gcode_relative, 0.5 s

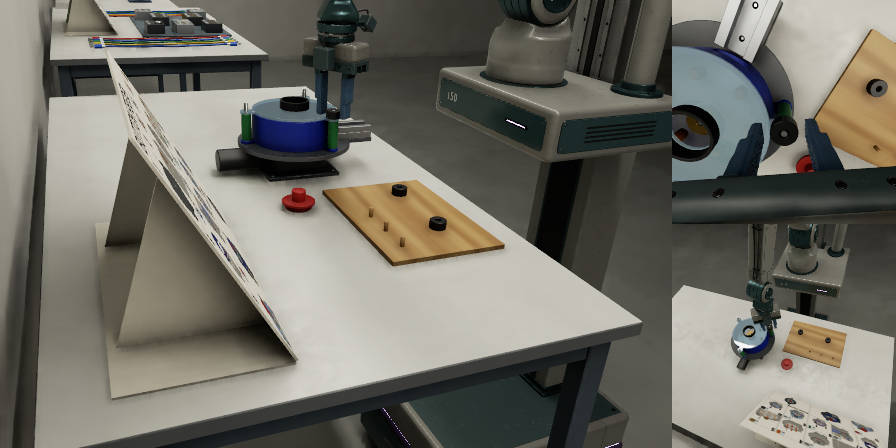R 437 -47 133, 0 0 -100, -51 86 0, 41. Base. Camera 897 981 431, -38 -82 -42, -92 40 4

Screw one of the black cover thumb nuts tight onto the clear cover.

G91 G1 X0.2 Y-0.3 Z-0.2 A0.1 B0.0 C10.2 S0.8
